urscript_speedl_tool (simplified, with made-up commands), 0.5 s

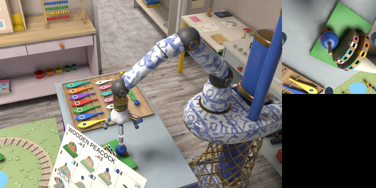R -70 981 957, -1 100 -1, -84 -1 -55, 142, tips 0 -83 147, 71 41 147, -70 41 147. Base. Camera 1140, 1 62 78, 100 -2 0

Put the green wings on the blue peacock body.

speedl(in_tool([-0.081, -0.066, -0.004, 0.02, 0.00, 0.05]), a=5)
rq_move(45)
set_thumb([0.000, 0.034, 0.001])
set_index([-0.030, -0.017, 0.001])
set_middle([0.029, -0.016, 0.001])
set_base([0.000, 0.000, 0.000])
